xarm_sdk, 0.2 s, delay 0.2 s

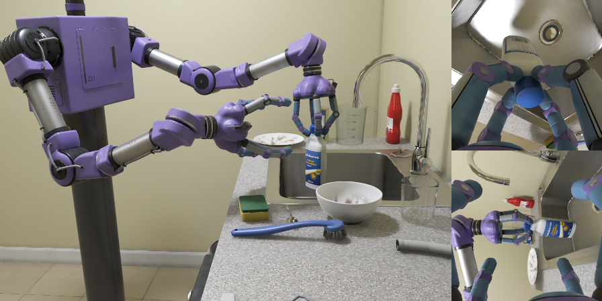R 754 -93 182, 62 78 -13, -50 25 -83, 158, tips 0 -89 178, 89 0 179, 0 89 179, -89 0 179. L 807 198 112, 13 -15 -98, 93 35 7, 32, tips 0 23 178, 21 0 178, 1 -28 178, -32 0 178. Camera 1146 -1214 444, -42 87 -26, 91 42 -4
right.set_servo_cartesian([753.6, -93.0, 181.7, -98.9, 32.8, -43.3])
right.set_gripper_position(687)
right.move_thumb(0.0, -88.5, 178.3)
right.move_index(89.0, -0.4, 178.7)
right.move_middle(0.0, 88.9, 178.5)
right.move_ring(-88.8, 0.0, 178.6)
left.set_servo_cartesian([806.7, 198.0, 111.7, 175.9, 10.4, 109.8])
left.set_gripper_position(139)
left.move_thumb(0.0, 23.1, 178.2)
left.move_index(21.2, -0.1, 178.4)
left.move_middle(0.6, -28.5, 178.1)
left.move_ring(-31.6, -0.1, 177.8)

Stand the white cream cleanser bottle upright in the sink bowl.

right.set_servo_cartesian([753.5, -92.9, 182.2, -98.9, 32.8, -43.2])
right.set_gripper_position(685)
right.move_index(89.9, -0.1, 178.7)
right.move_middle(0.1, 88.5, 178.6)
right.move_ring(-88.4, -0.1, 178.7)
left.set_servo_cartesian([805.7, 201.2, 45.7, 175.6, 10.1, 109.7])
left.set_gripper_position(72)
left.move_thumb(1.0, 6.0, 168.2)
left.move_index(-6.9, -1.1, 160.4)
left.move_middle(-0.3, -0.5, 162.0)
left.move_ring(-6.4, -2.2, 164.7)
